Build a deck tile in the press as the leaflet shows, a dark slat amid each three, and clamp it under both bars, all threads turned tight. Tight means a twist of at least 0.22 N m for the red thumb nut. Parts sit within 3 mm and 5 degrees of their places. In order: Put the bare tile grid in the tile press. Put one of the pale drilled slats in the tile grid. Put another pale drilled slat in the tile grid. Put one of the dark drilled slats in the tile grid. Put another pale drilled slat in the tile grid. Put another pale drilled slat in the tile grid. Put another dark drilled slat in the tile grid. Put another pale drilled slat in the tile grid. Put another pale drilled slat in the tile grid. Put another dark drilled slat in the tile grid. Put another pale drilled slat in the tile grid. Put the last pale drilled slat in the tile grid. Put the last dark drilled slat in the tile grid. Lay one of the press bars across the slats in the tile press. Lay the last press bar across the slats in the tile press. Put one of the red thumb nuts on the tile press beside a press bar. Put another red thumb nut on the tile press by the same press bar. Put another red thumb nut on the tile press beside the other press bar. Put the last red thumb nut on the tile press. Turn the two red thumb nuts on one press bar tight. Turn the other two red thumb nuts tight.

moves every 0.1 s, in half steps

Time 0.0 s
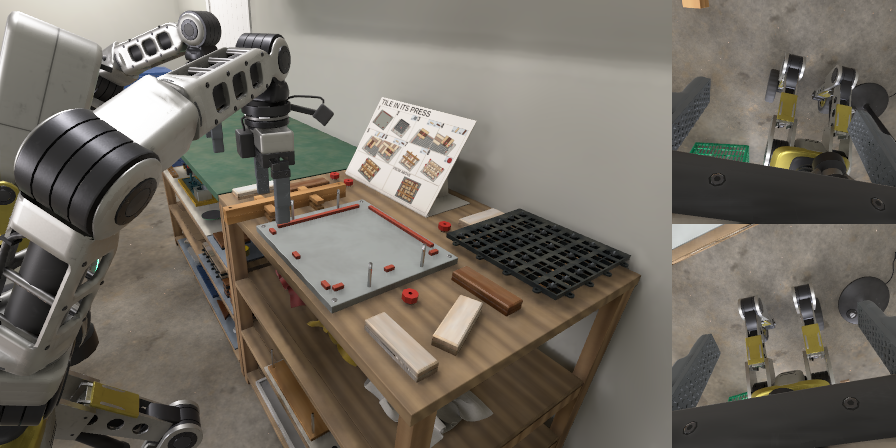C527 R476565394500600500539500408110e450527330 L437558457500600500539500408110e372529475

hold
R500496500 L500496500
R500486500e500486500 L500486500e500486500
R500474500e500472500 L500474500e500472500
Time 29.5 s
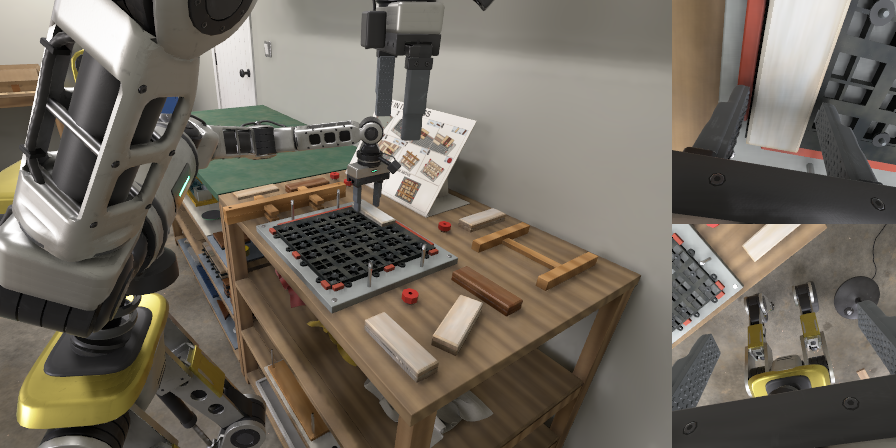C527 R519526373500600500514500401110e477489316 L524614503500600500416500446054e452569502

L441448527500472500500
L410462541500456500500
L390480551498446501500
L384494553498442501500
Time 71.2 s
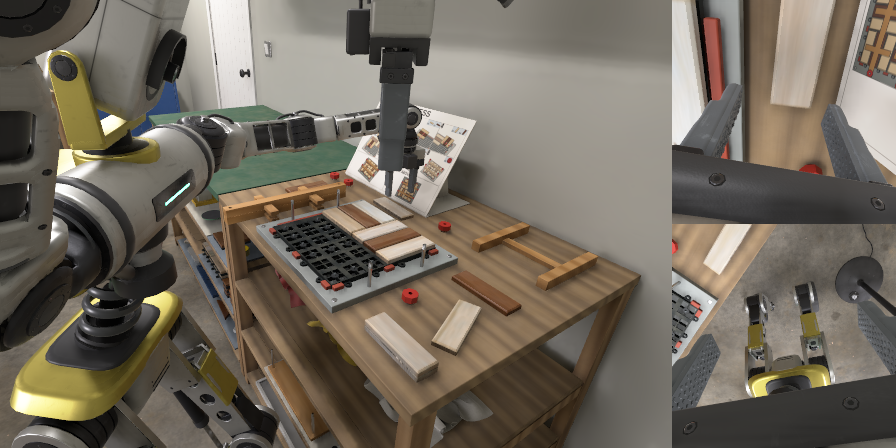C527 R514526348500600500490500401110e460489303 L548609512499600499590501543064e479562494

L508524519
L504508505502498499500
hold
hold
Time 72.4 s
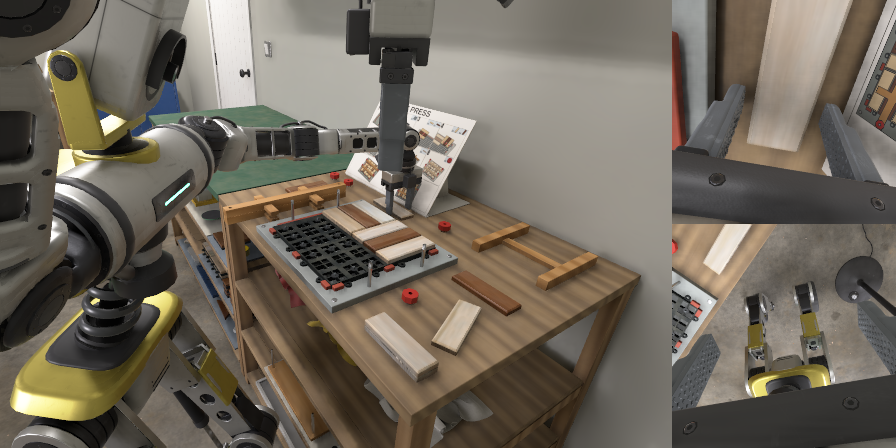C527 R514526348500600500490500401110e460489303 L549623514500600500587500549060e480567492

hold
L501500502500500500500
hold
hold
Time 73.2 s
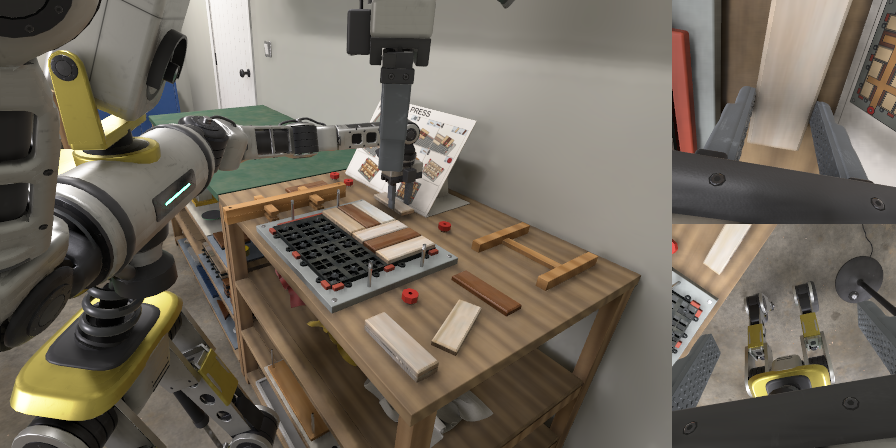C527 R514526348500600500490500401110e460489303 L549617514501600500589499546045e479565493

L473430487500554500500
L469450487500566500500
L468474485501570502500e465480523
L466492483501570502500e463488522
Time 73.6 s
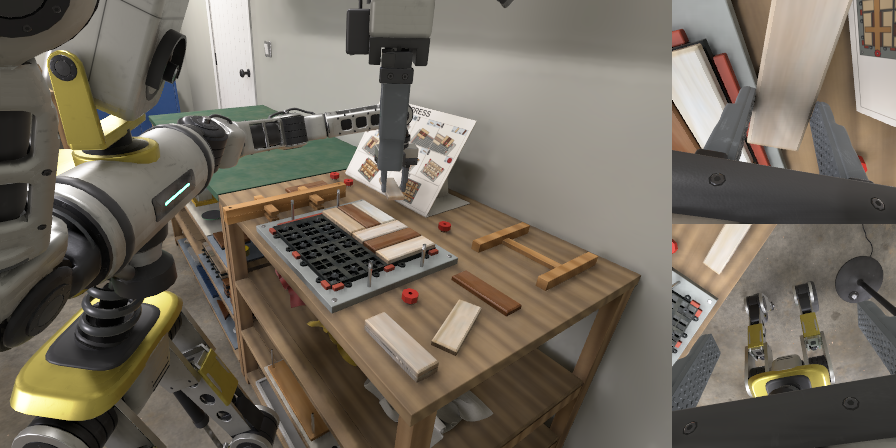C527 R514526348500600500490500401110e460489303 L542606511501600501600499502045e471560499

L466498483500570500500e460494521
L466500485500570500500e462492518
L466500485501570502500e463488516
L466500485501572502500e467486514
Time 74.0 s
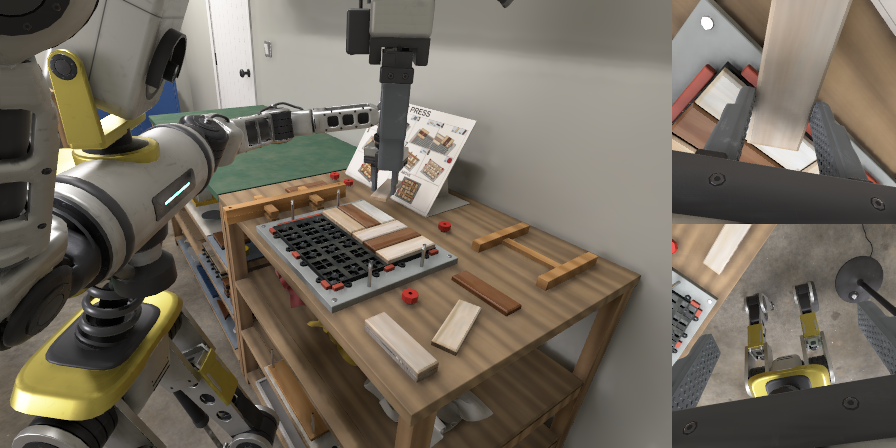C527 R514526348500600500490500401110e460489303 L535606508501600501587500450045e463558503

L468500485500572500500
L468498485500570500500
L466500485501570502500
L466500485501572502500
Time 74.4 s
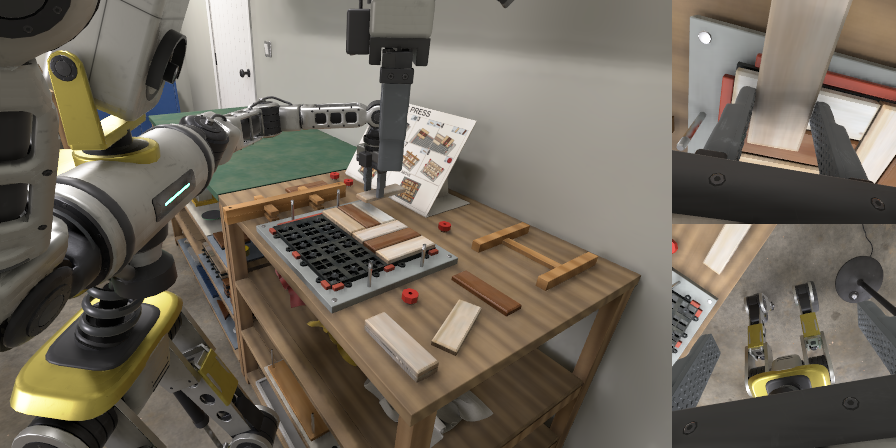C527 R514526348500600500490500401110e460489303 L528606504501600501549500413045e455555505

L468500485500572500500
L466500485500570500500
L466500485500570500500
L466500485501572502500
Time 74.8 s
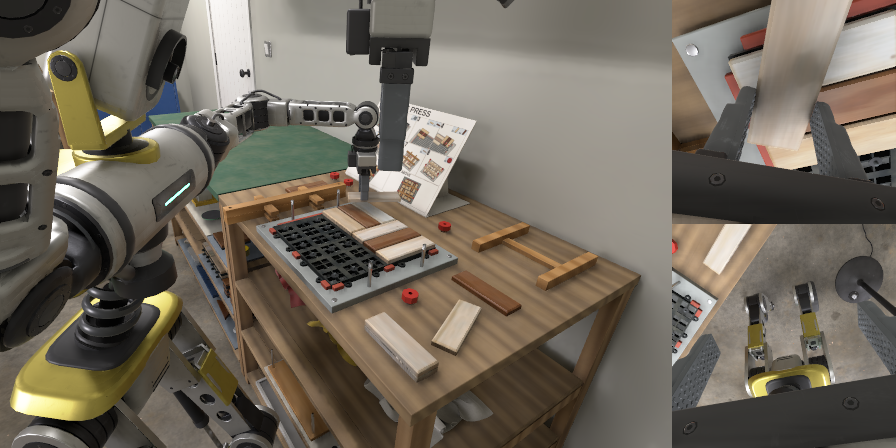C527 R514526348500600500490500401110e460489303 L520606501501600501497501400045e448551507

L467500483501572502500
L467500483500570500500
L466500485500570500500
L466500485500572500500
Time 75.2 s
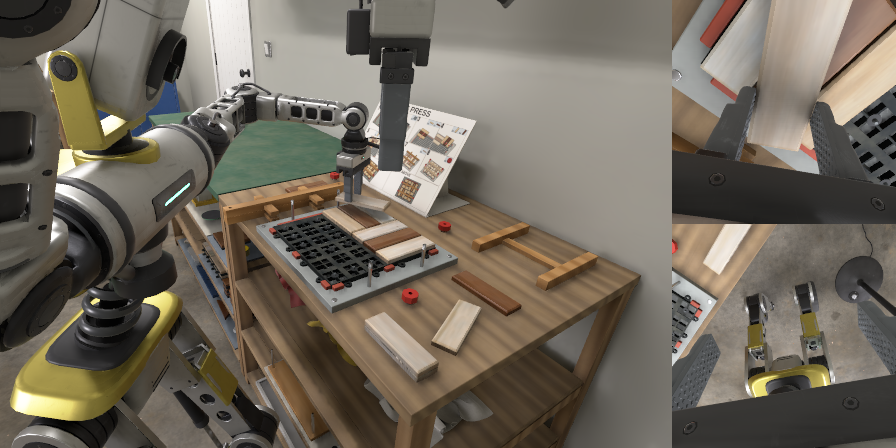C527 R514526348500600500490500401110e460489303 L513606498501600501446501416045e441547508

L468500485501572502500
L468500485501570502500
L466500485500570500500
L466500485500572500500e472488498
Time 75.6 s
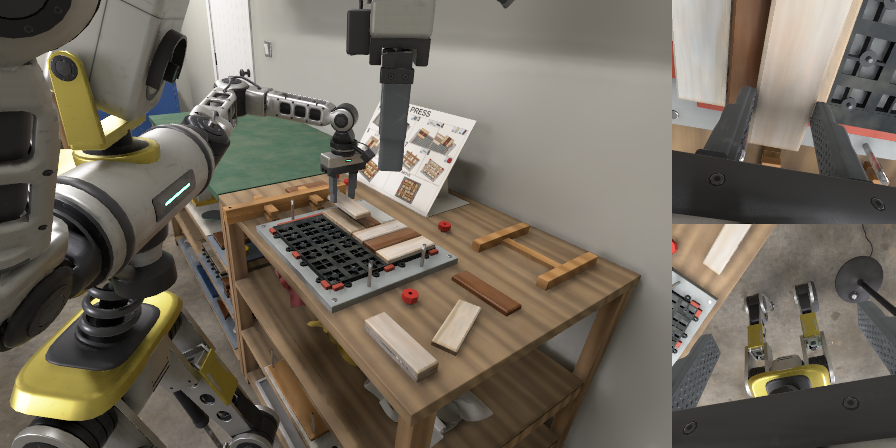C527 R514526348500600500490500401110e460489303 L506606494501600501410501456045e435542507

L466500485500572500500e474494498
L468500485500570500500e472488496
L466500485501570502500
L468498485500572500500
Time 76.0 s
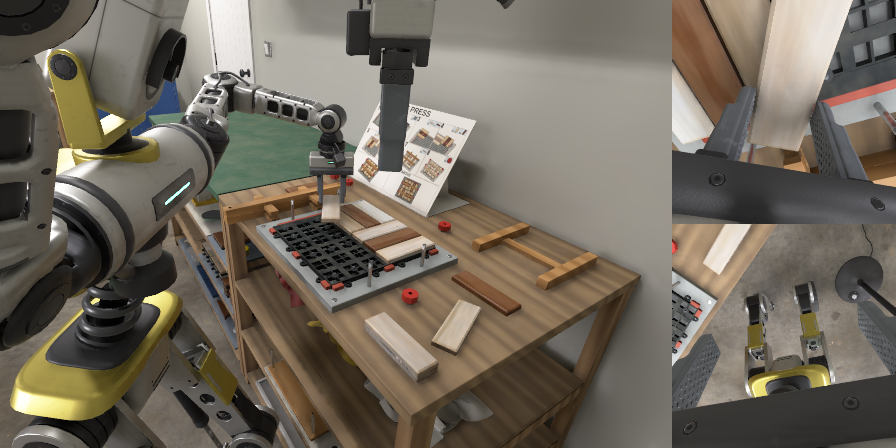C527 R514526348500600500490500401110e460489303 L499606491501600501400501508045e429540507

L466500483498572501500
L466500483500572500500
L468502485500570500500
L469508487500568500500
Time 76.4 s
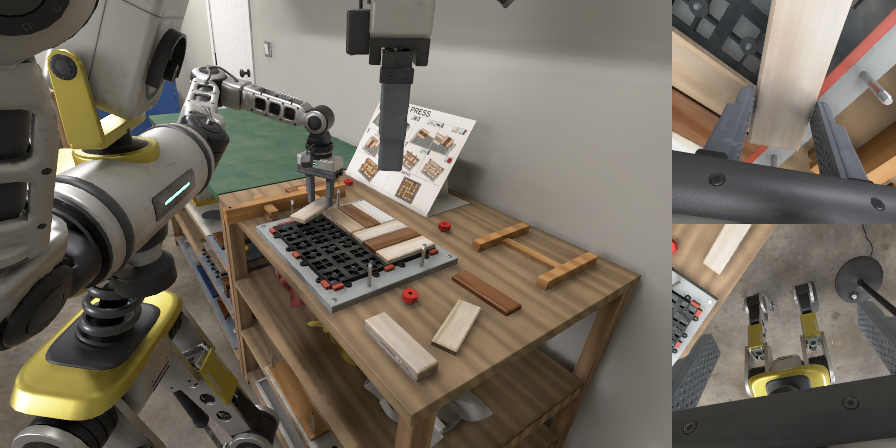C527 R514526348500600500490500401110e460489303 L491606488501600500419501558045e422536505

L471514486501564502500
L478520490501548502500
L486524494500532500500e491502499
L492518496500516500500
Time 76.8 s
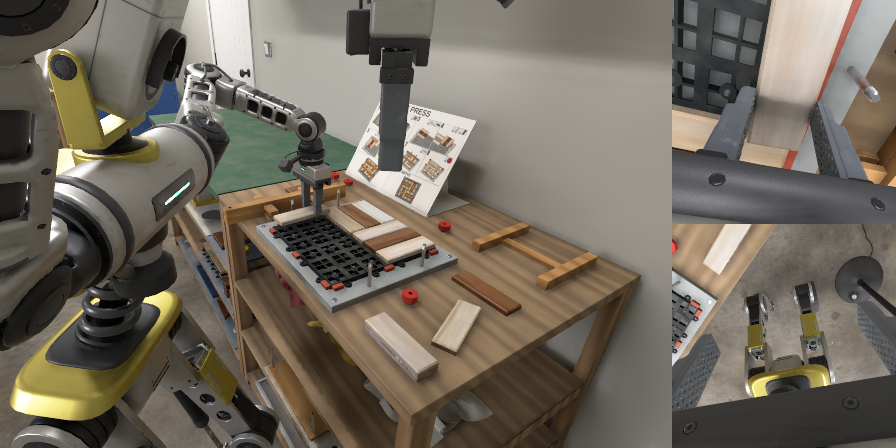C527 R514526348500600500490500401110e460489303 L487610485500600500444500583045e419535504

L497506499
L500500500500500500500
hold
L500500500
L503508501
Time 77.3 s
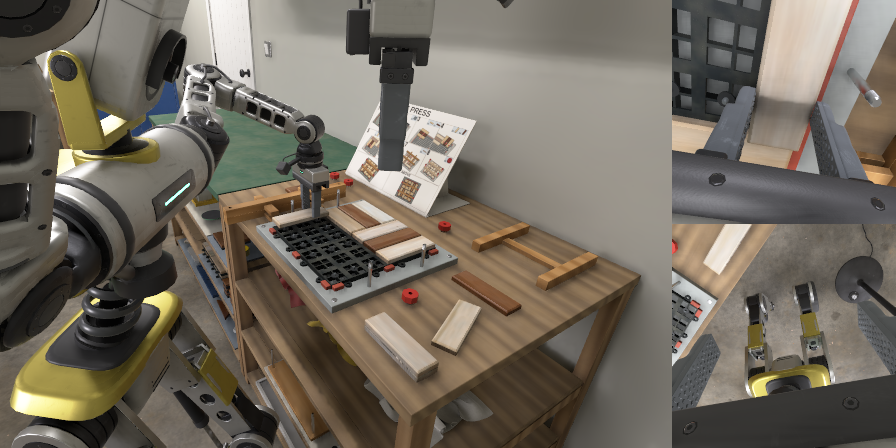C527 R514526348500600500490500401110e460489303 L486611485500600500447500585045e419535504

L503516501
L503518501
L500514500
L500510500
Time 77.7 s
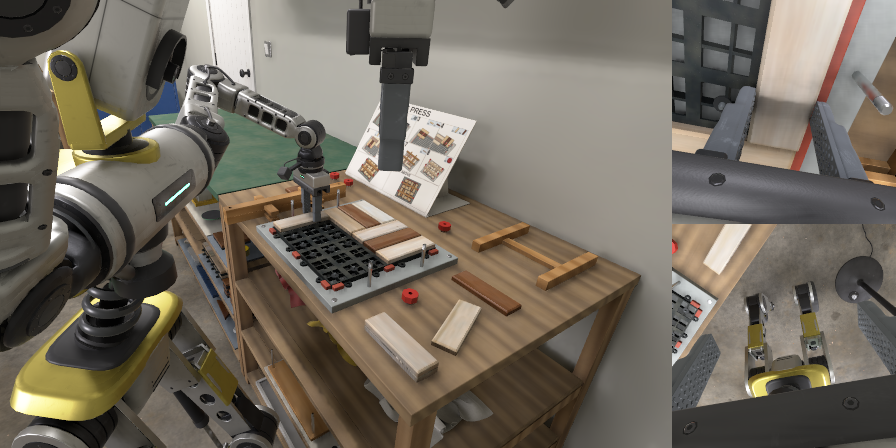C527 R514526348500600500490500401110e460489303 L486615485500600500447500585045e421536504

L500508500500502500510
L500504500500500500509
L500502500500500500500
hold
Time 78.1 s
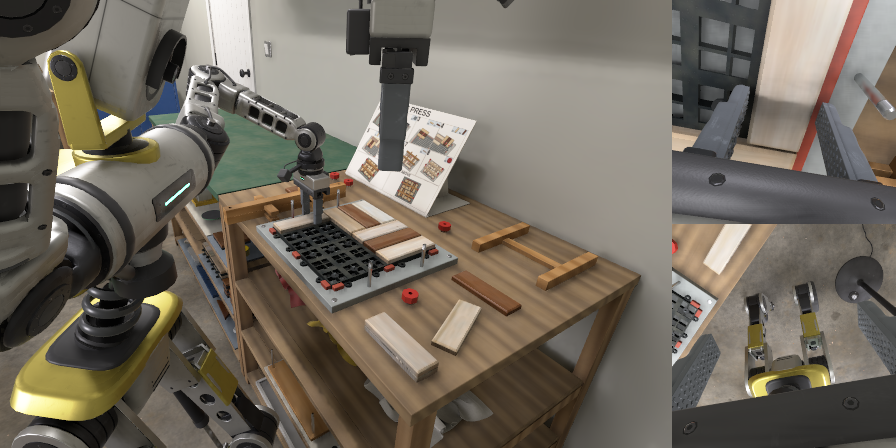C527 R514526348500600500490500401110e460489303 L486616485500600500448500585054e421536505

hold
hold
L506474492
L519448480500498500510
L543448451500492500500
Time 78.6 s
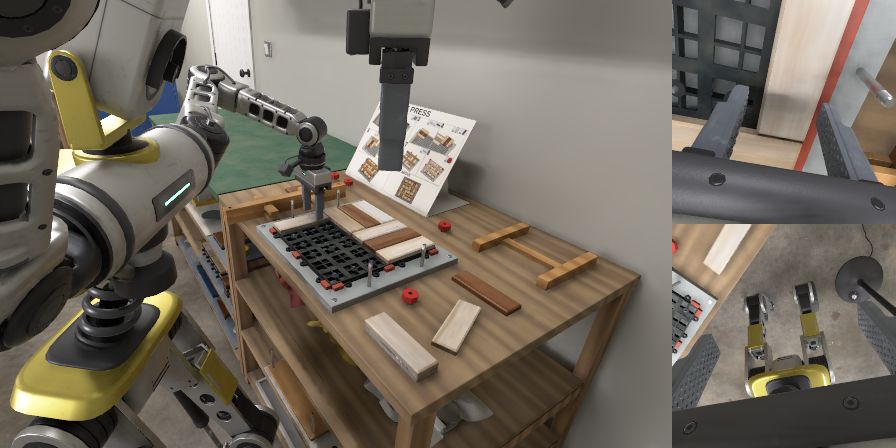C527 R514526348500600500490500401110e460489303 L488610483501600500447500585064e422536505

L567464425500490500500
L579482411500488500500
L584496405500486500500
L585500402500486500500
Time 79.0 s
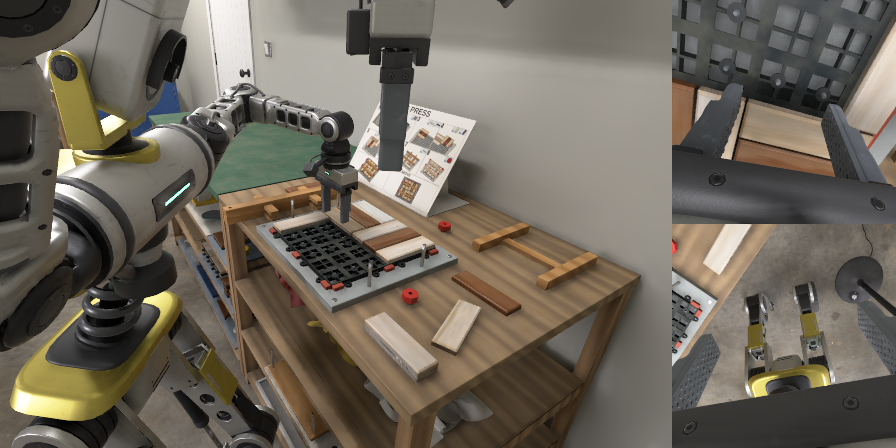C527 R514526348500600500490500401110e460489303 L504605465500600501440500580064e446550507

L587500402498488501500e639576463
L587500402498488501500e632560446
L587500402500488500500
L585502402499488498500
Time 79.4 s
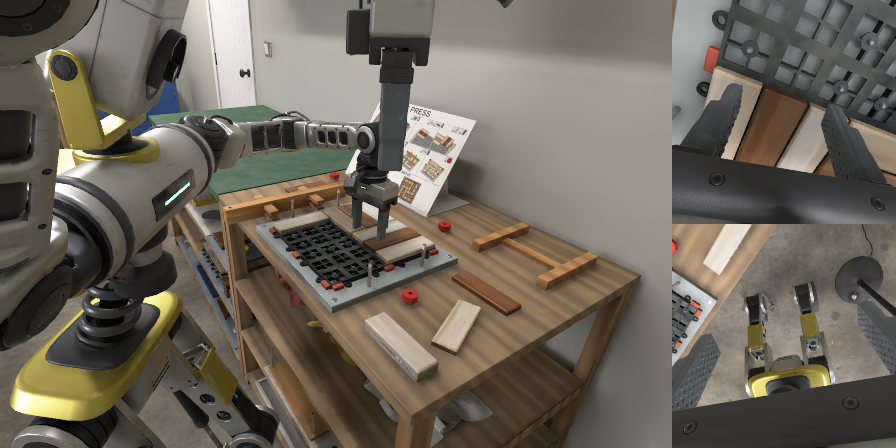C527 R514526348500600500490500401110e460489303 L523605444499600500432500574064e475564496

L585502402499486498500
L585500402499486498500
L584500401499488498500
L584500401499488498500
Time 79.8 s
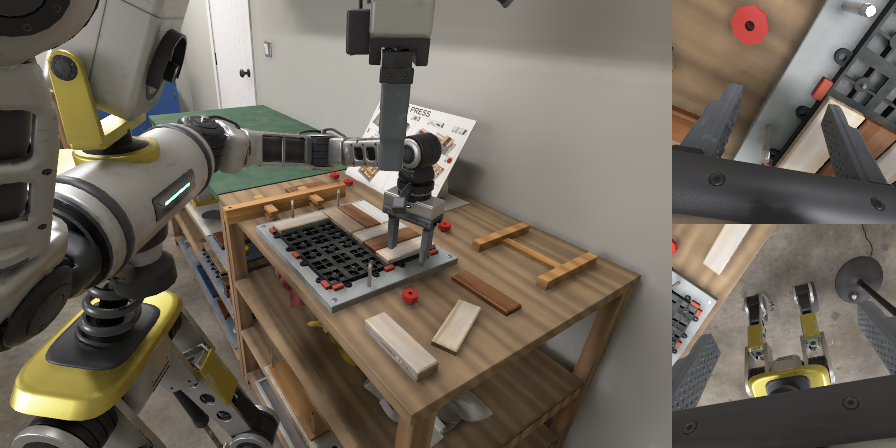C527 R514526348500600500490500401110e460489303 L542605423500600500425500566064e496568476

L585502402500488500500
L582508407499488498500
L576516416499490498500
L555528441499494498500
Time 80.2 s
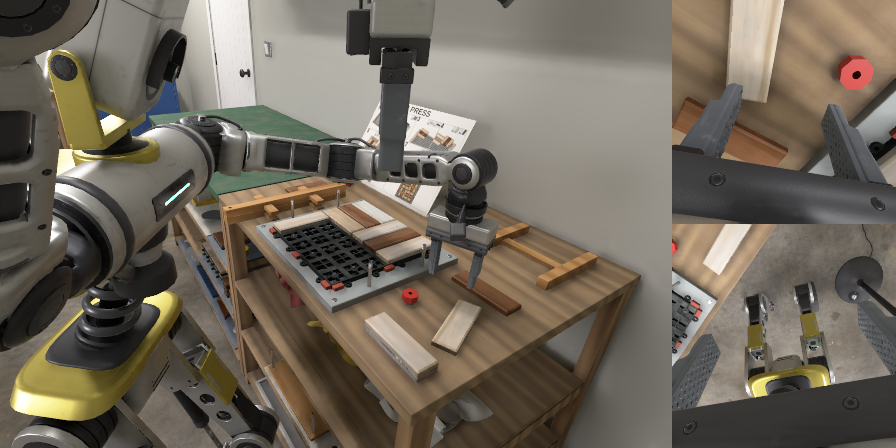C527 R514526348500600500490500401110e460489303 L557606405499600500420499560064e508566451

L534534467499496498500
L515524487
L505510496
hold
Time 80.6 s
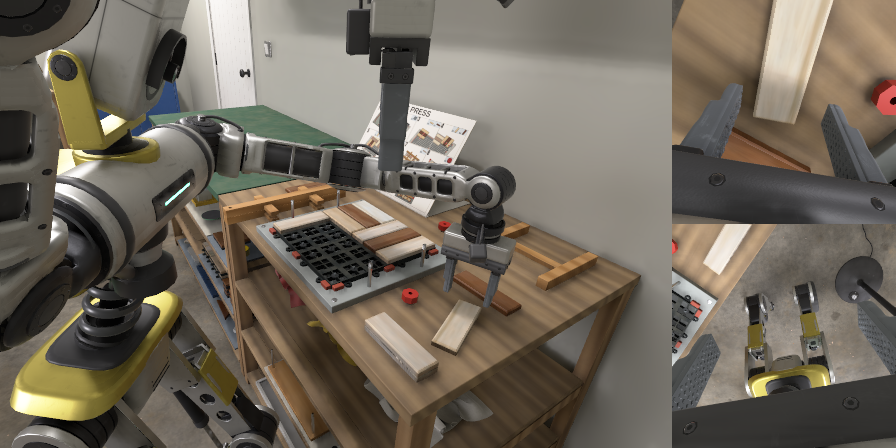C527 R514526348500600500490500401110e460489303 L563612398500600500418499557064e509567444

hold
hold
hold
L501526502499500498496
L503550501
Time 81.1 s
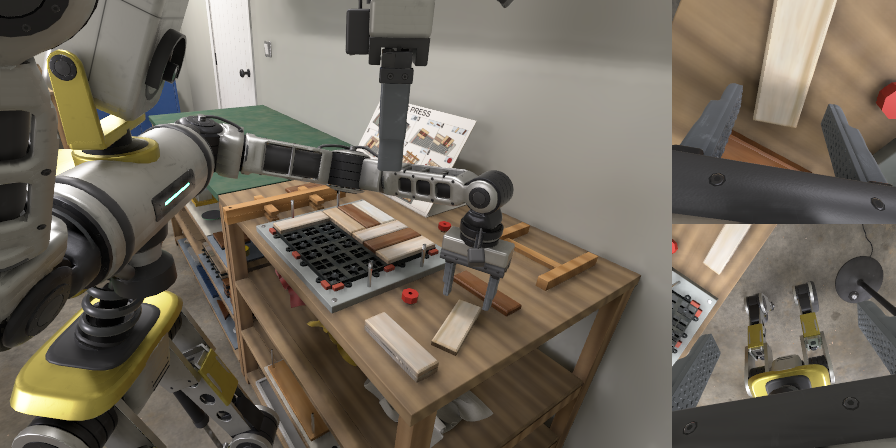C527 R514526348500600500490500401110e460489303 L564616399501600500418500557060e508568444

L503556501
L502542499
L500524500
hold
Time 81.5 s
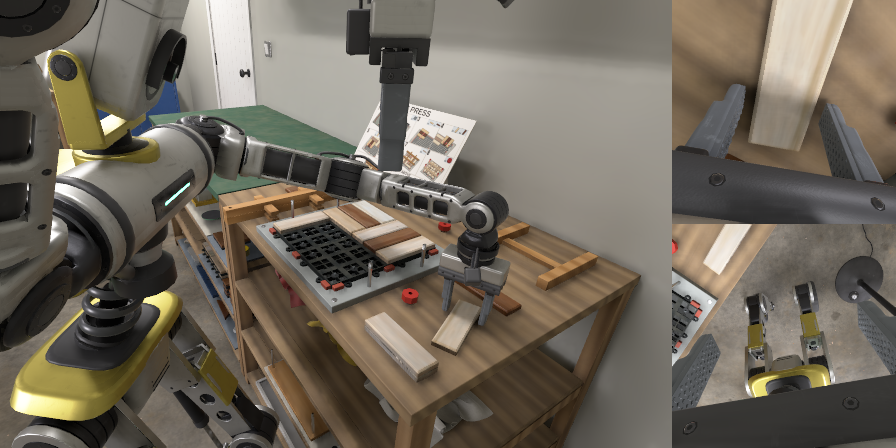C527 R514526348500600500490500401110e460489303 L564623399501600500418501557060e508572444

hold
L500500500500500500476
hold
hold
